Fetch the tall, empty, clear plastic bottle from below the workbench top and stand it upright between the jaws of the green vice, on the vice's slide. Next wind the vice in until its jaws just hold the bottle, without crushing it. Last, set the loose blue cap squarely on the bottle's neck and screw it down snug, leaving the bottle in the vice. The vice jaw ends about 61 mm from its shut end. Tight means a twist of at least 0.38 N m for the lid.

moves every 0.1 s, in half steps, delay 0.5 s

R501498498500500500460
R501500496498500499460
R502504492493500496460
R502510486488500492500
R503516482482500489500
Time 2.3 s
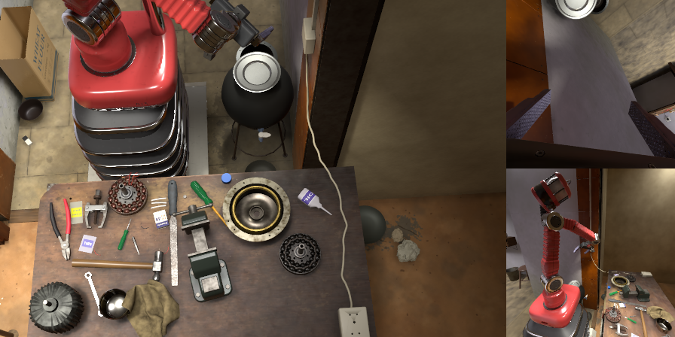C567 R486820500530564570428466561128

R507524477475498487463
R508528473469498485500
R508530471468498483500
R507530469466496482500
R507532467465494484500
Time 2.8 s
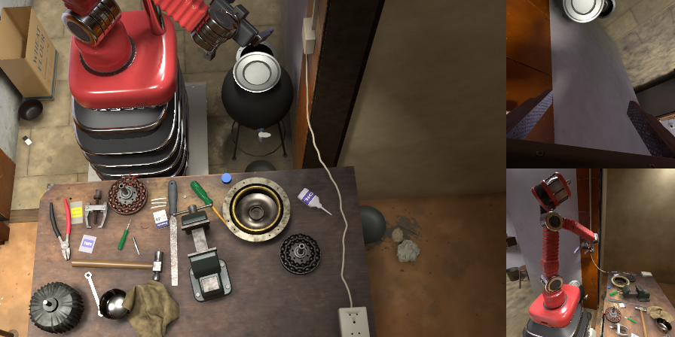C567 R487822499532568566427473563118

R507532467465492486500
R507532469465490486500
R507530469465490486500
R507530467464490488500
R507530467464488488500
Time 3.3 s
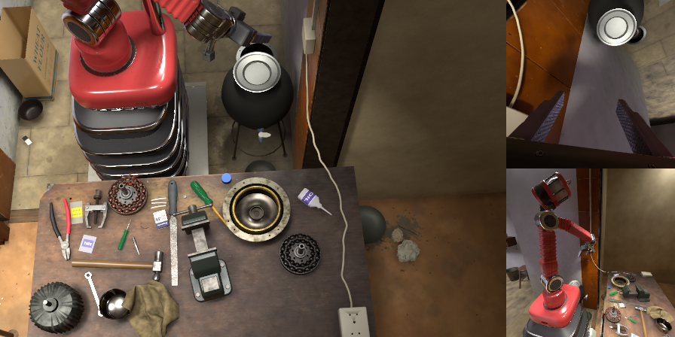C567 R488830492541578547423502564086

R507530467464488488500
R505532468465486490500
R505532468465486492500
R507530469465484492500
R507530469467484493500
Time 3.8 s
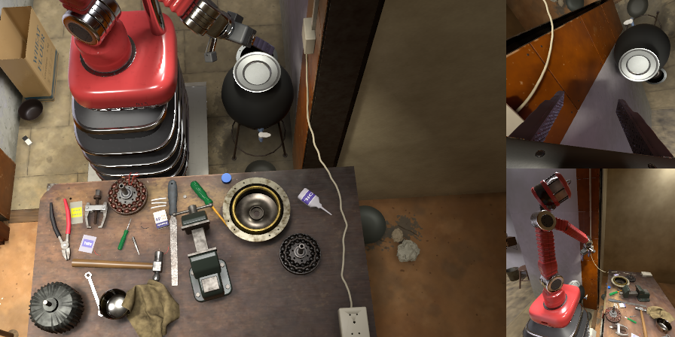C567 R490839484547584525420530551086

R507530467466484495500
R505532466466482495500
R507532469466482495500
R505534468466482497500
R505532466465482498500
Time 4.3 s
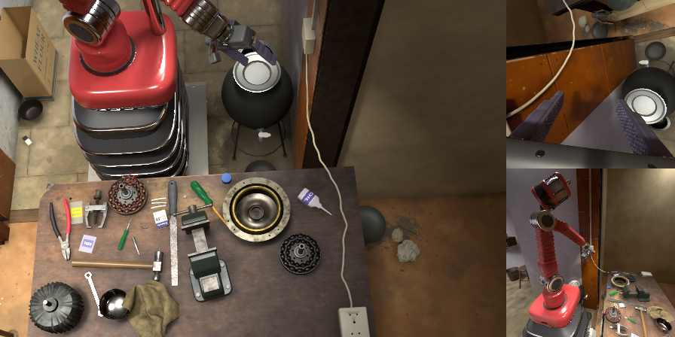C567 R492847477553585505417550527086

R505534466467480499500
R505534466467480499500
R504536464467480499500
R505536462467480499500
R505538462468478501500
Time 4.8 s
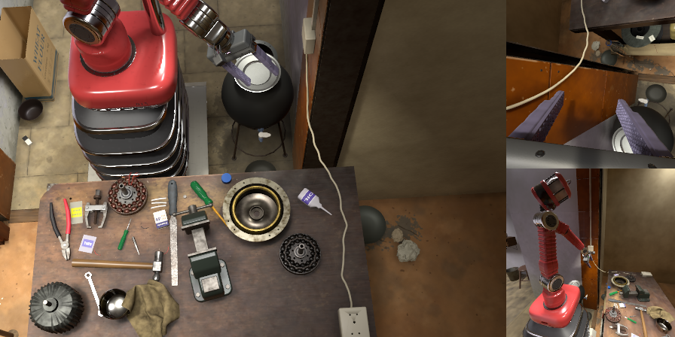C567 R493856469556582488417556497086

R503538461468478501500
R504538464468478501500
R506538464468478501500
R508538465470478504500
R506538464470478504500
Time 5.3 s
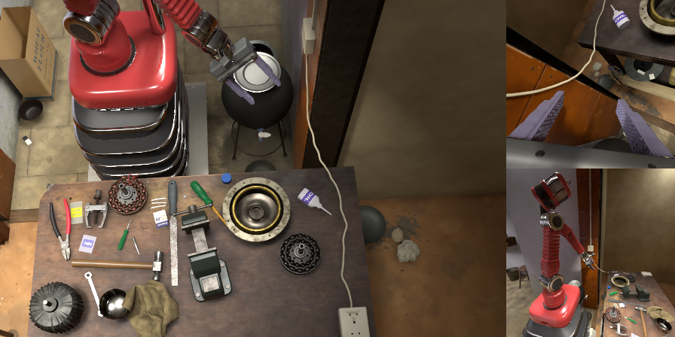C567 R495865461560576475421551465086

R508538465470478504500
R508540465470478504500
R508542463470476504500
R508544463469476506500
R508548465471476506500
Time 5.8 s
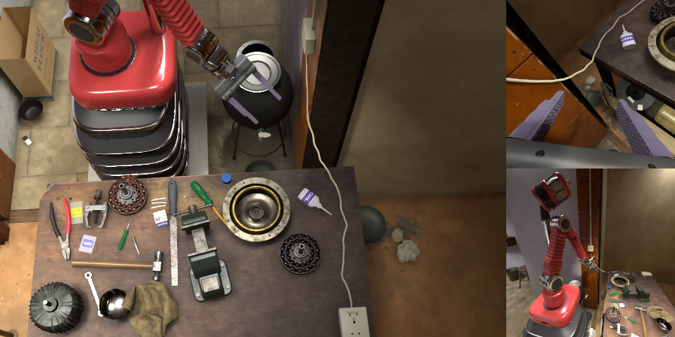C567 R497875452564570468430535437086

R510554465473476507500
R510570472481480503500
R511592484490486499500
R512606493497490497500
R513610497499492496500
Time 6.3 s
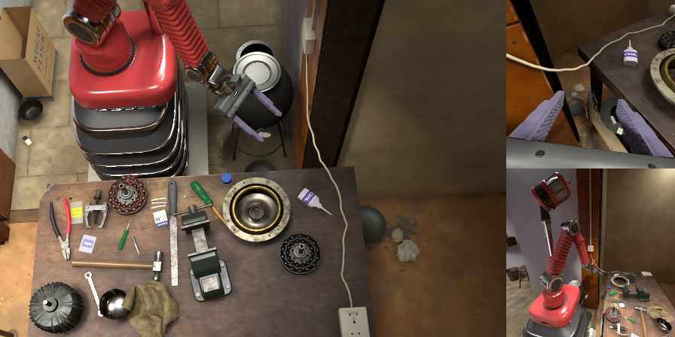C567 R499887443568564463445511417086

R513610497499492496500
R513610497499490496500
R517610492499492498500
R521608485499494498500
R529604477
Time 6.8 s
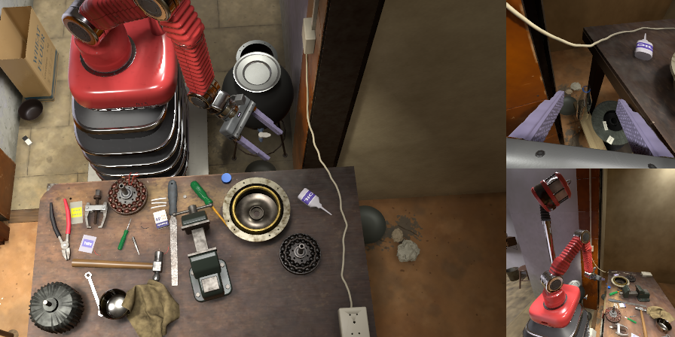C567 R501909439572560466458500409086

R536600469501498498500
R541590466
R540582468
R543570473
R544560477
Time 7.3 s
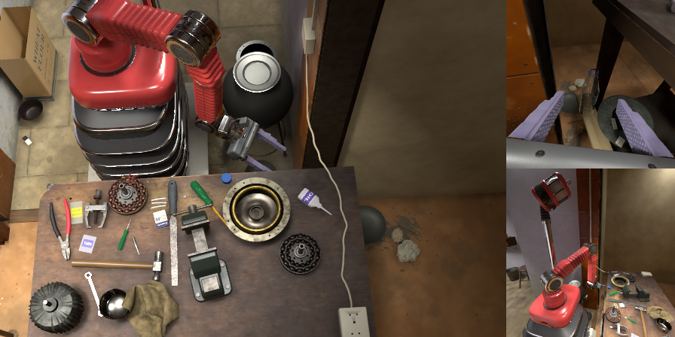C567 R506938437576558471464500407086

R540548484
R530534488499500502500
R517520490
hold
R501500498
